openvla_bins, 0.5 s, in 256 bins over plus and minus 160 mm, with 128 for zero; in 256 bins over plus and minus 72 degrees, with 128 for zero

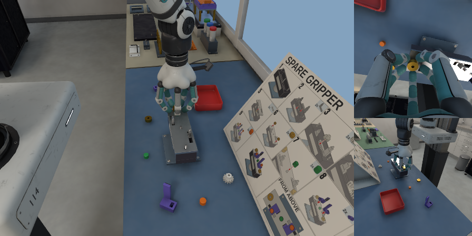R -1 -34 740, 0 77 64, -54 54 -65, 31, tips 0 -24 146, 22 -7 147, 14 19 147, -14 18 146, -22 -7 146. Camera 548, 0 -77 -64

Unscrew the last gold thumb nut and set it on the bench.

128 128 129 128 122 122 11 128 134 128 122 130 128 124 122 128 132 124 128 133 130 128
